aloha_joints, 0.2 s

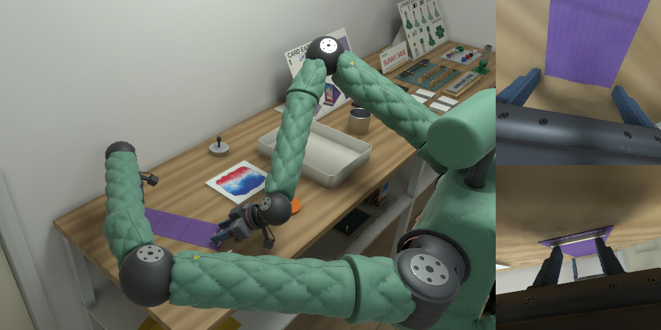R joints 116 6 -117 123 -135 71 -62, 637 199 22, 74 22 -63, -28 96 0, 51. L joints 100 41 -103 82 98 -84 56, 913 281 13, 0 0 -100, -28 96 0, 110. Torso joints 456. Base. Camera 5 981 966, 46 -67 -58, -82 -57 1
[1.742, 0.715, -1.793, 1.435, 1.705, -1.474, 0.984, 1.00, 2.023, 0.099, -2.044, 2.147, -2.354, 1.236, -1.083, 0.46, 0.456, 0.000, 0.000, 0.000]

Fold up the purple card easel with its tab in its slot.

[1.736, 0.716, -1.793, 1.435, 1.701, -1.468, 0.984, 1.00, 2.015, 0.097, -2.049, 2.147, -2.363, 1.238, -1.078, 0.46, 0.457, 0.000, 0.000, 0.000]
